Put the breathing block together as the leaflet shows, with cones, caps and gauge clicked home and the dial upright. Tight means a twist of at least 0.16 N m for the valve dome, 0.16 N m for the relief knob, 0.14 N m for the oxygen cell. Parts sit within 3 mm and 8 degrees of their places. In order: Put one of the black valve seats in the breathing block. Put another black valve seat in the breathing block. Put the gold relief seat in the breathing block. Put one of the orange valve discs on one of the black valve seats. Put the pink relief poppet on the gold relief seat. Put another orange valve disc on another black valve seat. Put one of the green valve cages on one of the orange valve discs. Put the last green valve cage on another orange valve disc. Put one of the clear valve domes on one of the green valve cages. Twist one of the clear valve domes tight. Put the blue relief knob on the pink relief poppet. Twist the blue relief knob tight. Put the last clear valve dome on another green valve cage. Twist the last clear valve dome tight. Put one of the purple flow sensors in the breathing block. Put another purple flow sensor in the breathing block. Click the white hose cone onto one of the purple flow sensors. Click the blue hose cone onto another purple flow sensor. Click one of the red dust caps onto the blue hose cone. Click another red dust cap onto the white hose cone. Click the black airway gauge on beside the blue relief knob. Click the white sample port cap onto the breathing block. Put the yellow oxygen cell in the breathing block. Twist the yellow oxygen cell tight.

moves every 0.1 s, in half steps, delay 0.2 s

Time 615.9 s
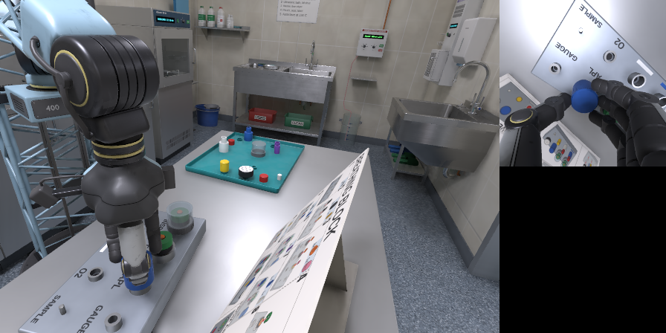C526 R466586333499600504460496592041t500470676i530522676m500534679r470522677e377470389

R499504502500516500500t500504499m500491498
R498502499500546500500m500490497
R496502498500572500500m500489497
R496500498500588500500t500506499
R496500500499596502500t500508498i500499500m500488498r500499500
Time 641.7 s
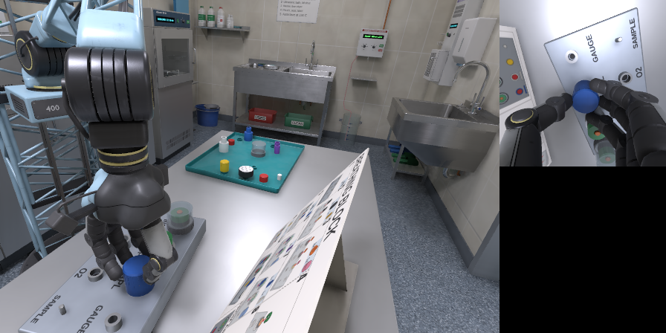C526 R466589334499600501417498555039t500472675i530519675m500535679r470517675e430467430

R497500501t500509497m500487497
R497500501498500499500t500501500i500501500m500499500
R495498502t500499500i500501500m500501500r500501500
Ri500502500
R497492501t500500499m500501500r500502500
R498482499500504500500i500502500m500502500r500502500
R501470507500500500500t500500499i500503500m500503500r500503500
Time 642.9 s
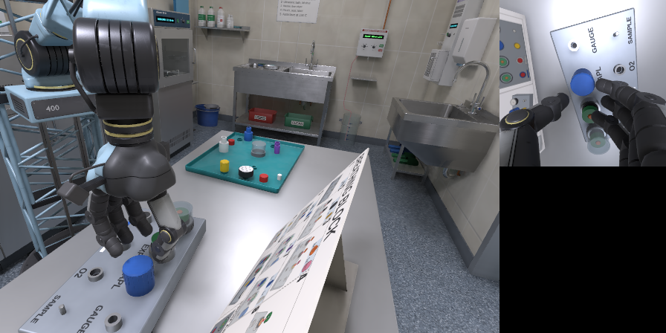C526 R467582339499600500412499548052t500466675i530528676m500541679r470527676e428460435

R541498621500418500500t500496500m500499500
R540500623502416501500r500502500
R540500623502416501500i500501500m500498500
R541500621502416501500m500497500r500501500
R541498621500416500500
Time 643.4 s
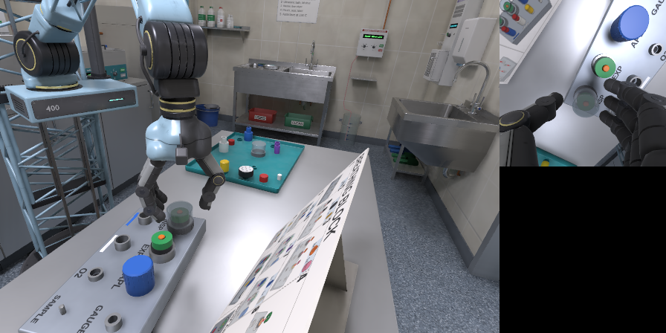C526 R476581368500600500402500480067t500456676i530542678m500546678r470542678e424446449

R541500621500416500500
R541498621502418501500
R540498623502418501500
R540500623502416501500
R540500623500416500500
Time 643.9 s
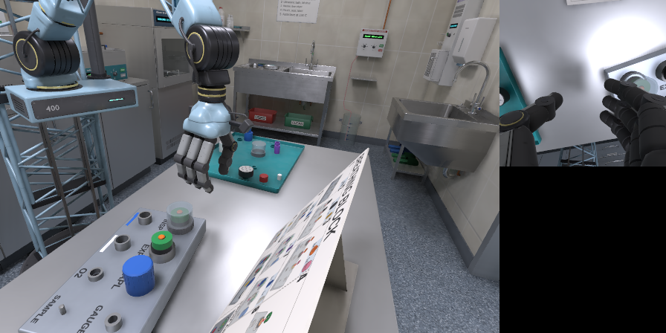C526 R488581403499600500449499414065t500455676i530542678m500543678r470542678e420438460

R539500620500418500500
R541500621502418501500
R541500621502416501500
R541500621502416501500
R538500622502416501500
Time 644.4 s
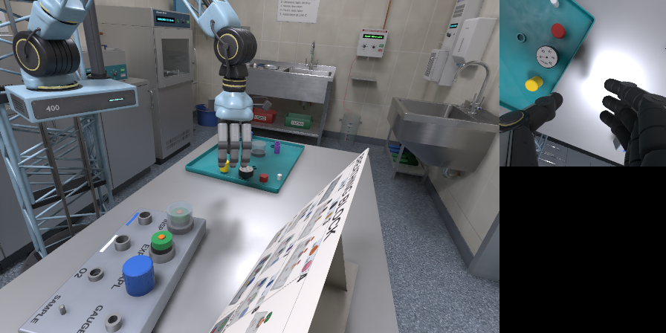C526 R498581434499600499523500403065t500455676i530542678m500543678r470542678e419434468

R539498620503418499500
R541500621501418498500
R541500621500416500500
R540500623500416500500
R541500621502418501500
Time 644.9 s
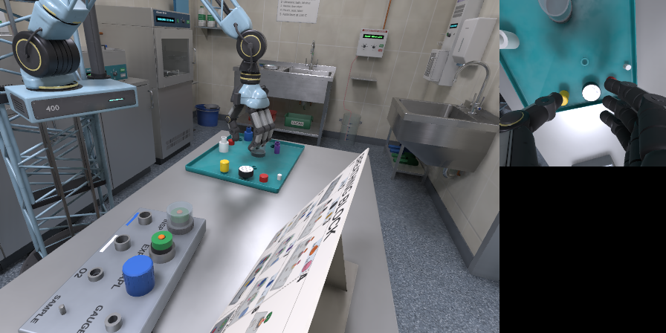C526 R508581466500600499584500445065t500455676i530542678m500543678r470542678e421434474

R538500618502420501500
R535502612502422501500
R532510596501434498500
R522530566501456498500
R511542537501476498500
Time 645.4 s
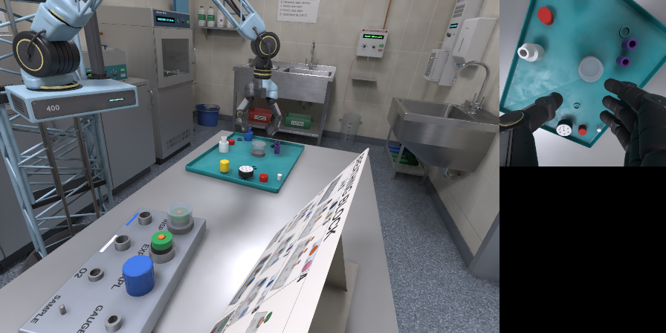C526 R517581494499600500600501509065t500455676i530542678m500543678r470542678e428439479

R505540515502490501500
R500524504
R499512497
R499502497501500498500
hold
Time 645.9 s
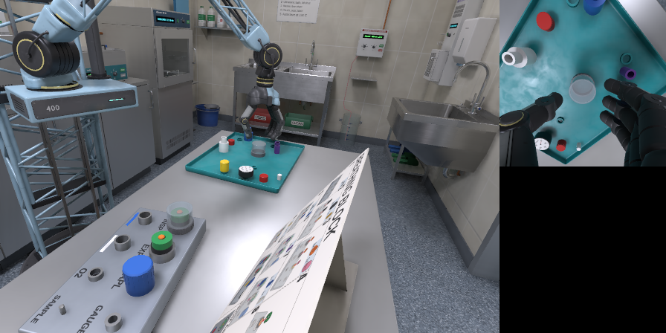C526 R520589504499600500595501531065t500455676i530543678m500543678r470542678e434446481

hold
hold
R499506502
R499514502
R500526500
R498532499t500502500i500498500m500498500r500498500
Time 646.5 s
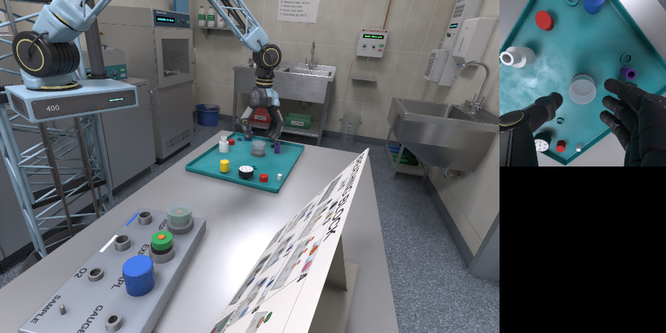C526 R520590504500600500595500531065t500455676i530543678m500543678r470542678e434446481

R498532499t500505500i500495500m500495500r500495500e513516495
R500524500t500509500i500491500m500491500r500492500e511514494
R499516497t500511500i500489500m500489500r500490500
R496508498t500507500i500499500m500494500r500494500
R496504500t500503499i500500499m500499499r500500499
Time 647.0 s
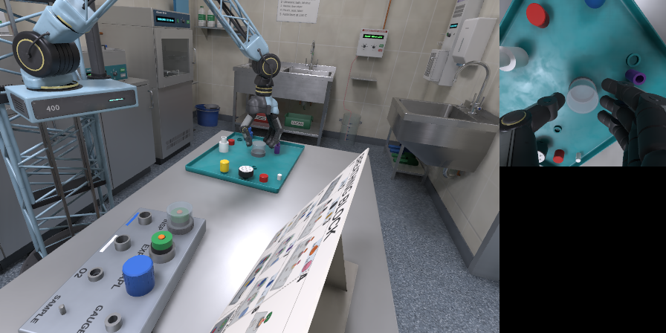C526 R520597504500600500595500531057t500459676i530538678m500539678r470538678e437449480

Rt500507498i500498499m500495498r500499499
R498506499t500511497i500494499m500491498r500497499
R498504499i500495499
Rt500512497i500494499m500489498r500495499
Rm500488498
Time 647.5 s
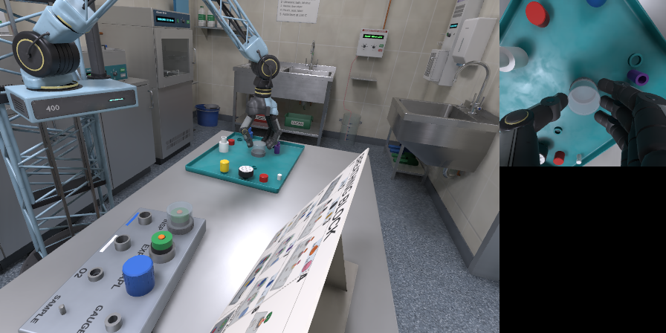C526 R519598504500600500595500531049t500465675i530531677m500537678r470532677e438450480

R499500502m500487498r500497500
R499492502t500511498i500498500r500498500
R500476500
R497446497t500511498i500498500m500484497r500498500
R496420490500498500500
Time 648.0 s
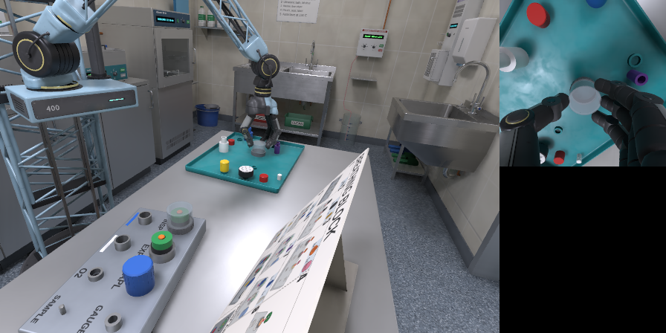C526 R519597504500600500595500531049t500466675i530526677m500539678r470527676e437449480

R488406467500492500500
R479408437500484500500
R469426407500474500500
R462450389499468502500
R459476381499466502500
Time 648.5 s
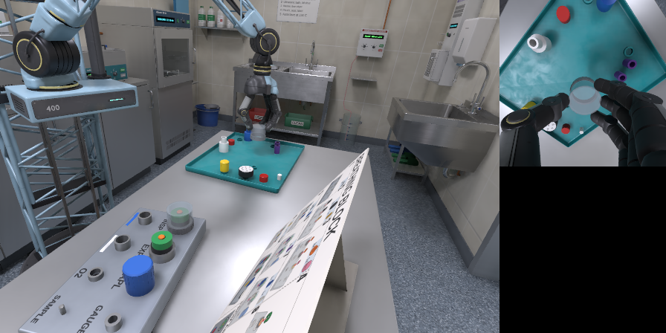C526 R516577495501600500592500539049t500467675i530526677m500539678r470525676e427439476

R459492379499464502500
R458498378500464500500
R458500376500466500500
R458502378499466502500
R459500379499466502500
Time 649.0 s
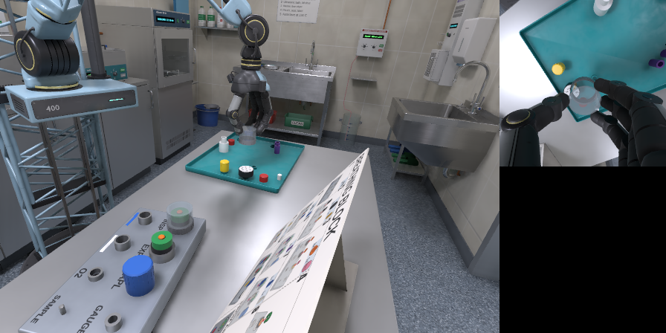C526 R507572467500600500577500563049t500467675i530526677m500538678r470525676e414433460

R459500379499464502500
R458500378499464502500
R458500378500466500500
R459500379500466500500e455512431
R458500378500466500500
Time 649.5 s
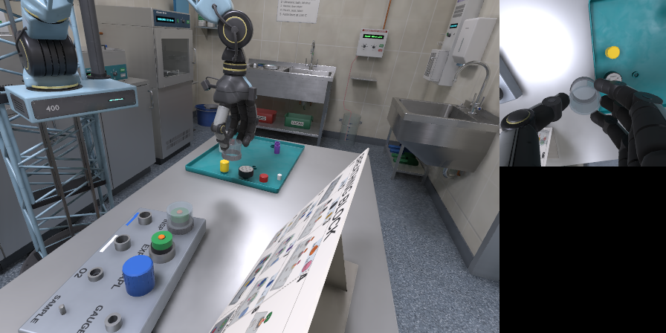C526 R496572432500600500551500586049t500467675i530526677m500538678r470525676e404433443

R458500378500464500500
R459500381500464500500t500511497i500497499m500483497
R459498379500464500500
R459500379500466500500
R458500378497466501500
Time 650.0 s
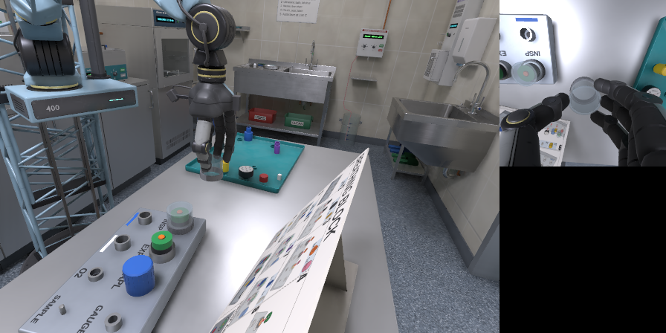C526 R485572401500600501521499598049t500467675i530526677m500538679r470525676e393437426

R459500379498466499500
R459500381500464500500
R459502381500466500500
R463502391498468499500
R472506417498476499500
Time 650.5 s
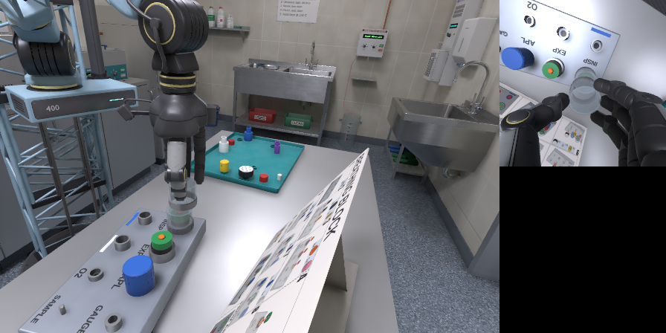C526 R475572369500600501489499599049t500467675i530525677m500538679r470525676e383445411

R480512444497484501500
R490518472499492502500
R497518492
R500510500498500499500
R500502500
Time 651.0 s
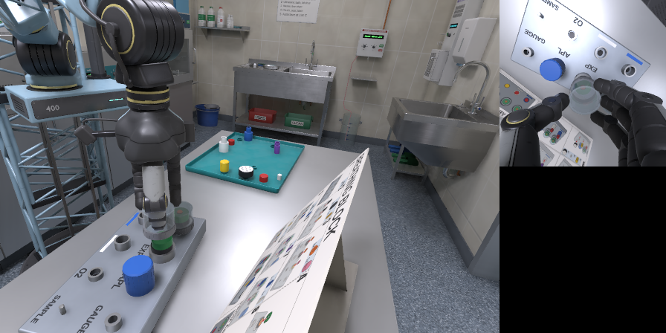C526 R469574353499600501474499596049t500467675i530525677m500538679r470525676e378453402

hold
R500500500
R500502500
R500508500505500498500
R501518498508500497500
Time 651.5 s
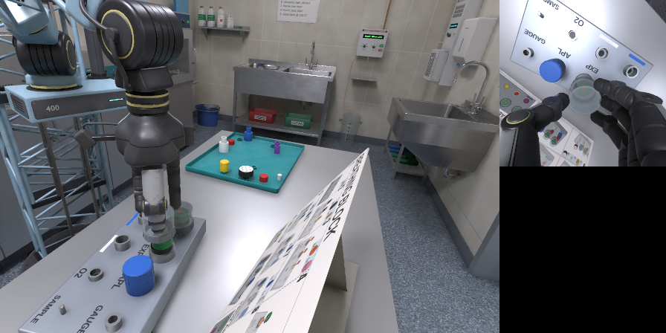C526 R469576353500600500474500596049t500467675i530525677m500538679r470525676e379453402

R500528496
R503532499
R502526501
R500522500
R498516499
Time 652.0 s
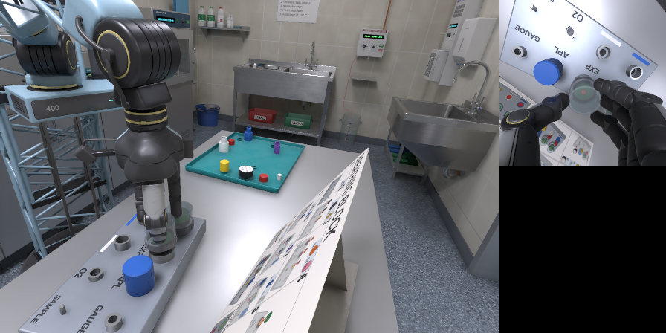C526 R469581352501600504473497596049t500467675i530525677m500538679r470525676e379457398

R499510502
R500504500
R500502500
hold
hold
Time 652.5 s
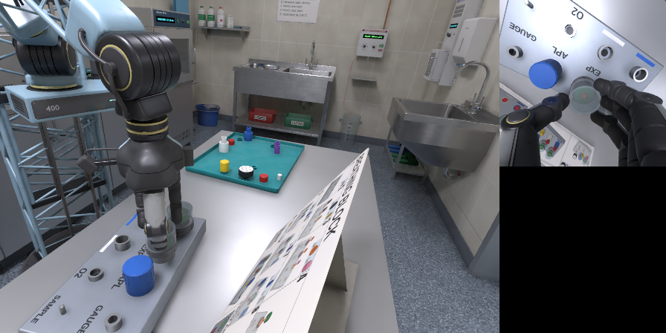C526 R469585352501600504474497596049t500467675i530525677m500538679r470525676e379459398

R500502500
R500508500
R500510500
R500506500500504500500
R498502499500528500500
R498502499500556500500
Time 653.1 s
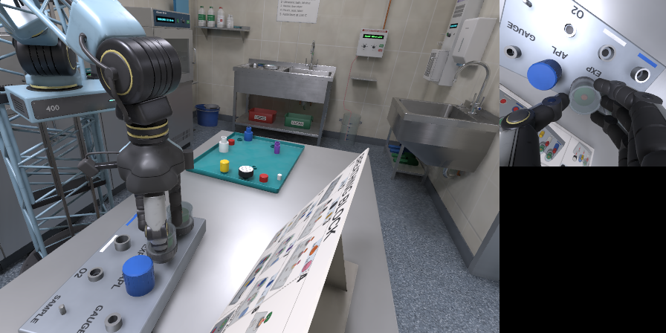C526 R470586353501600504473497596049t500467675i530525677m500538679r470525676e380459397

R497502501500578500500
R496502500500590500500e519480523
R496502500500596500500
R497502501500596500500
R497502503500596500500
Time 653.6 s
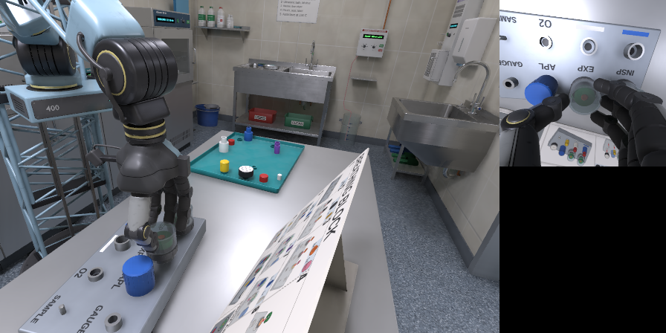C526 R469587353503600503524496597048t500467675i530525676m500538679r470525676e383456401

R497502503500596500500
R497502503500596500500
R498502504500598500500
R498502504500598500500
R498502504502600501500
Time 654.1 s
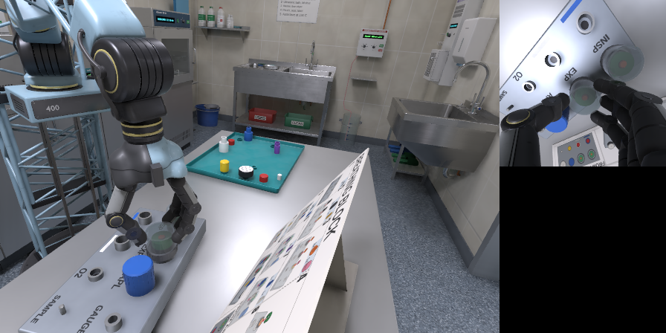C526 R468587353504600500585496552048t500467675i530525676m500539679r470525676e390450410

R500502504501600503500
R501502503499600502500
R501502503499600502500
R501502503500600500500
R501502503500600500500t500510498m500482496
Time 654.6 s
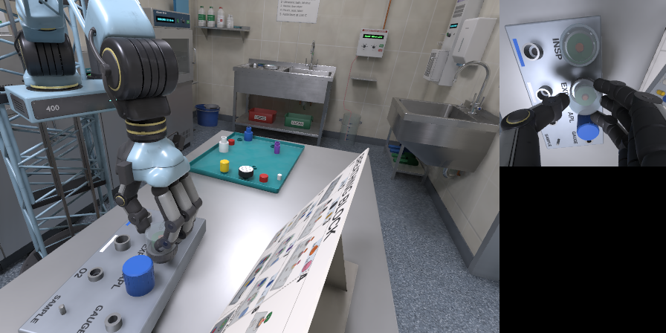C526 R468587354502600498594497466048t500467675i530525676m500539679r470525676e400447420

R503502503500600500500
R504502502500600500500
R504502502499600502500
R504502502499600502500
R504502502500600500500
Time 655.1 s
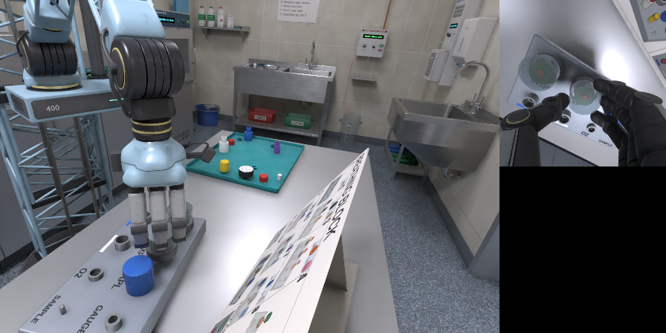C526 R469587354499600497522497403049t500466675i530525676m500538679r470525676e411448429

R502502501500600500500
R503502499500600500500
R503502499500600500500
R503502499500600500500
R501502498502600501500
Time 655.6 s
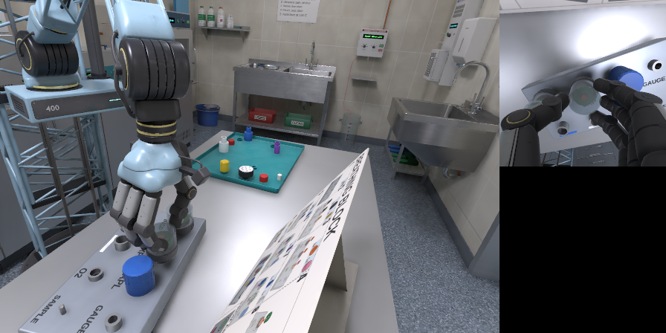C526 R469587354496600499437497422048t500466675i530525676m500538679r470525676e421451436

R501502498502600501500
R501502498500600500500
R501502498499596502500t500508499i500499500m500488498
R501502498499586502500t500502500i500499500m500496500
R501502498500570500500t500499500i500501500m500501500
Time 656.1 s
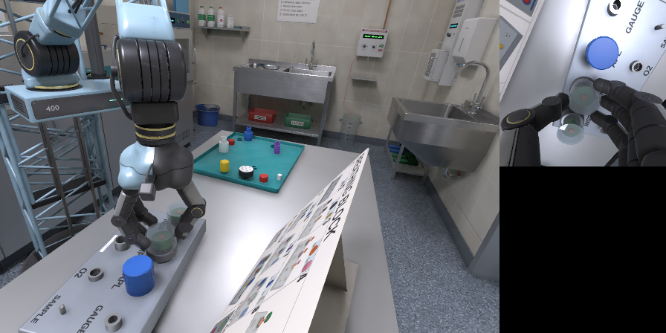C526 R470587354497600502400497492048t500466676i530525676m500538679r470525676e429457441

R500502500500540500500r500501500
Rt500499500i500501500r500502500
Rt500499500i500502500m500501500
Rt500497500i500504500m500503500r500504500
Rt500492500i500512501m500507500r500511501
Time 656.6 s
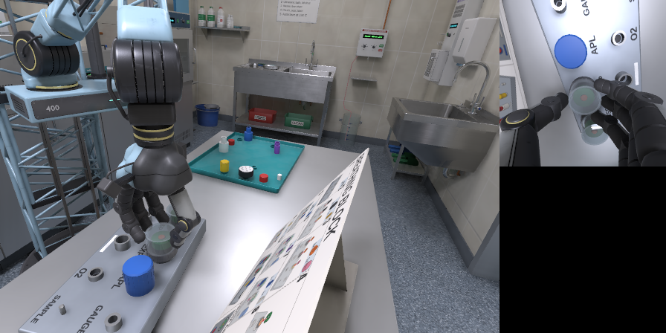C526 R470588353498600503413496549052t500465676i530526676m500540679r470526676e433460444

Rt500492500i500514501m500506499r500512501
Rt500495500i500510501m500503499r500510501
Rm500499500
R500496500500498500500m500497500
R500488500500492500500m500497500
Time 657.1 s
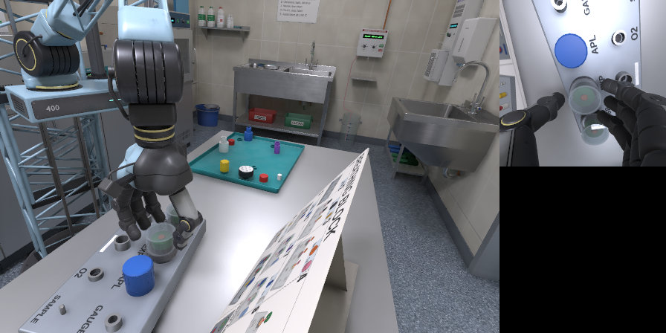C526 R470588353498600503413496549065t500458676i530539678m500546678r470538677e433460444

R500478500500478500500m500497500
R497478501498454499500m500497500
R497482501498432499500i500501500
R498492504499416497500
R499496502499406497500
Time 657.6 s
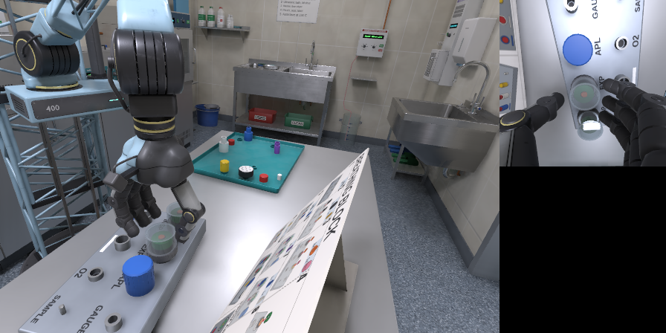C526 R470584353497600503406497533062t500457676i530540678m500542678r470540678e431457444

R497500501499402497500
R497498501501402498500
R495500502501404498500
R497500501501402498500
R498498499501400498500
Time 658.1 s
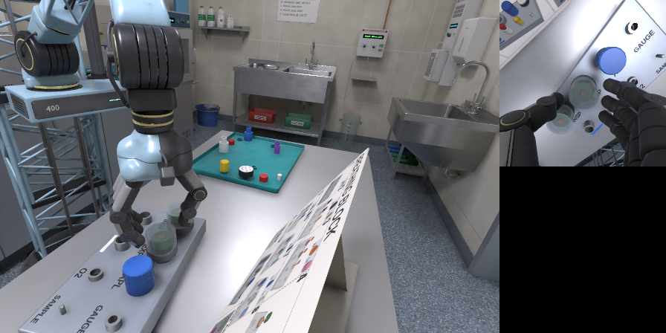C526 R469583354498600500412499453061t500457676i530541678m500541678r470540678e423451439

R500500500501400498500
R498500499501402498500
R497498501501402498500
R497498501500400500500
R498500499500400500500
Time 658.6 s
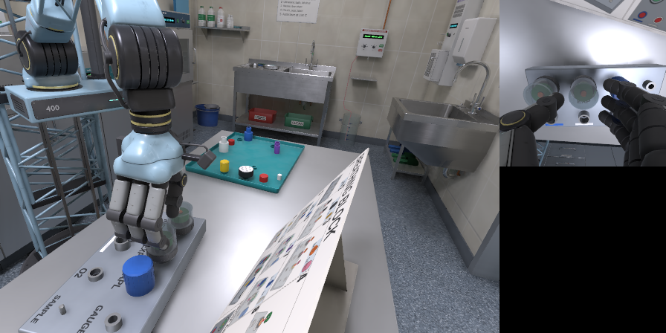C526 R469583354499600500481500402061t500457676i530541678m500541678r470540678e414448432

R500502500500400500500
R498500499500400500500
R498500499500400500500
R498504499502406501500
R498512499502416501500t500501500
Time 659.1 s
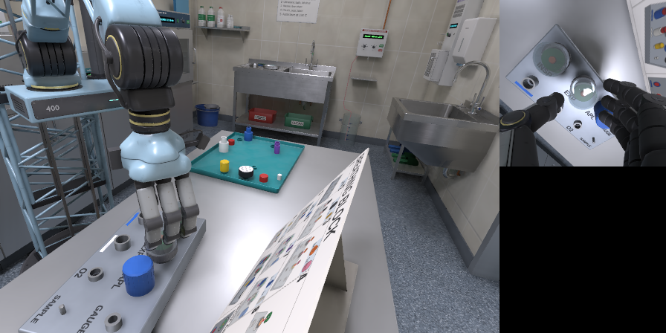C526 R469583354500600500566500425061t500457676i530541678m500541678r470540678e405447424

R498520499500436500500t500504500i500497500m500496500r500497500
R500522500501460498500t500507500i500493500m500492500r500493500
R500518500501480498500t500510500i500490500m500490500r500490500
R500508500500492500500t500501500i500499501m500499500r500499501
Rt500502499i500502500m500499499r500502500
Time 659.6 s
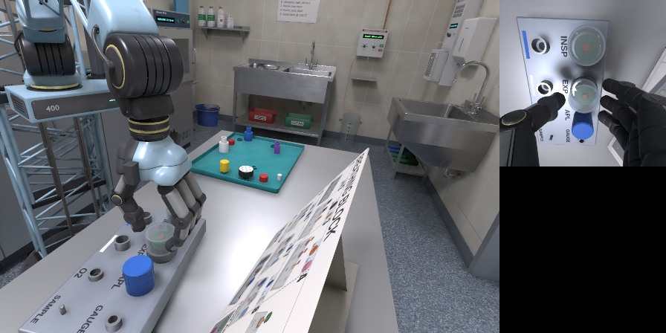C526 R468586354499600500598501478057t500459676i530540678m500539678r470539678e400449418

Rt500507497i500500499m500495498r500500499
R500502500t500512497i500496499m500492498r500496499
Ri500496499r500496499
R500500500500508500500t500512497i500495499m500489498r500495499
R500500500500532500500i500496499r500496499
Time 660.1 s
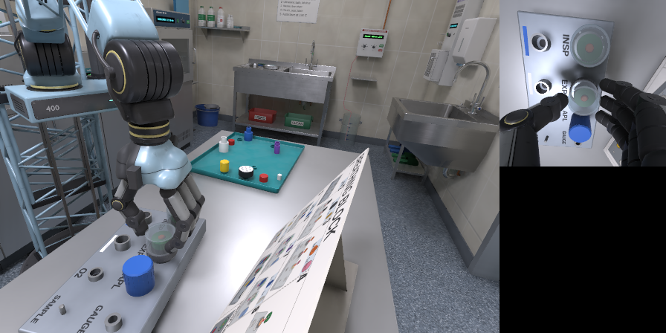C526 R468587354500600501599500484050t500465675i530534677m500538678r470533677e400449417

R502500501500560500500t500511498m500488499
R502500501500584500500t500511498i500498500m500487498r500498500
R502500501500596500500
R502500501499602502500t500512497
R503500499499604502500
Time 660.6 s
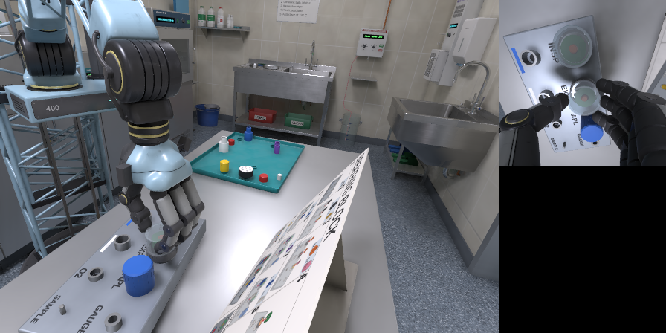C526 R468587354500600501590500456049t500466675i530529676m500538678r470529676e403449420

R503500499500604500500
R501500498500602500500
R501500498500602500500
R501500498500602500500
R501500498500602500500
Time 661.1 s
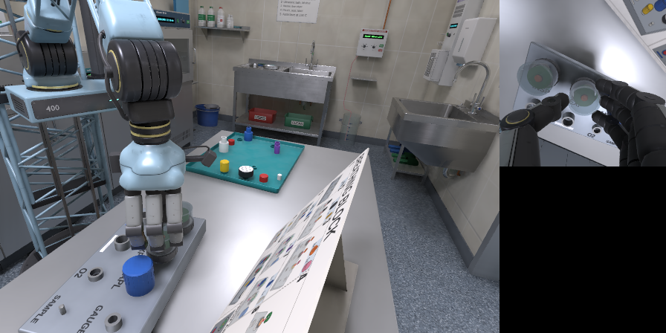C526 R469587354500600500520500402049t500466675i530528676m500538678r470528676e412449428

R501502498500602500500
R501502498500602500500
R499500497500602500500
R499500497502600501500
R498502499502598501500
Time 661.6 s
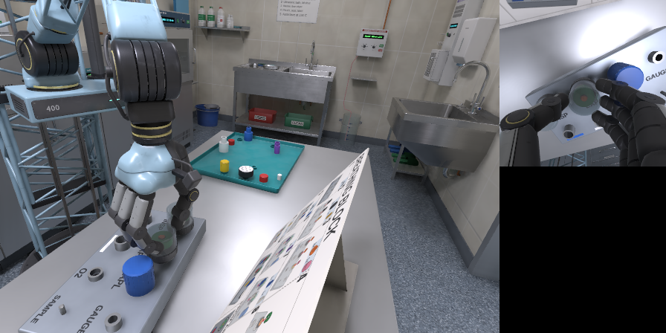C526 R469588354500600500428500431049t500466675i530528676m500538678r470528676e421451436

R498502499500598500500
R498500499499598502500t500510498m500489498
R498500499499588502500t500504499m500496499
R498502499500576500500t500499500m500501500
R497500501500550500500i500501500r500501500
